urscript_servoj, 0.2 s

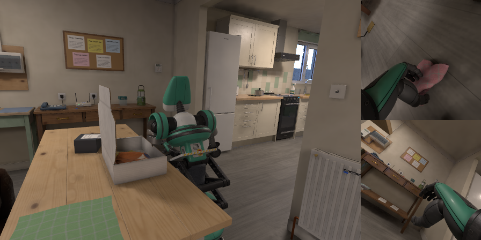R joints 35 27 -74 117 -87 -70 91, 481 27 576, 87 9 -48, 48 6 88, 59, tips 15 10 124, 21 84 126, 4 84 125, -12 84 122, -28 85 109. L joints 25 8 -2 18 -42 -14 123, 199 336 35, -10 -32 -94, -17 -92 34, 50, tips 15 -15 124, 21 -82 126, 4 -79 125, -13 -81 122, -28 -78 109. Torso joints 5. Base. Camera -1098 717 1205, 86 -47 -21, -48 -88 3
servoj([0.6085, 0.4789, -1.3003, 2.0457, -1.5207, -1.2212, 1.5859]) # right
rq_move(99) # right
set_thumb([0.015, 0.010, 0.124]) # right
set_index([0.021, 0.084, 0.126]) # right
set_middle([0.004, 0.084, 0.125]) # right
set_ring([-0.012, 0.084, 0.122]) # right
set_little([-0.028, 0.085, 0.109]) # right
servoj([0.4290, 0.1451, -0.0408, 0.3056, -0.7355, -0.2449, 2.1415]) # left
rq_move(122) # left
set_thumb([0.015, -0.015, 0.124]) # left
set_index([0.021, -0.082, 0.126]) # left
set_middle([0.004, -0.079, 0.125]) # left
set_ring([-0.013, -0.081, 0.122]) # left
set_little([-0.028, -0.078, 0.109]) # left
set_torso([0.005])
set_base([0.000, 0.000, 0.0000])

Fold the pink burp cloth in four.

rq_move(100) # right
set_middle([0.004, 0.084, 0.126]) # right
rq_move(142) # left
set_thumb([0.015, -0.019, 0.124]) # left
set_index([0.021, -0.077, 0.126]) # left
set_middle([0.004, -0.074, 0.125]) # left
set_ring([-0.013, -0.076, 0.122]) # left
set_little([-0.028, -0.074, 0.109]) # left
set_base([0.000, 0.000, 0.0001])
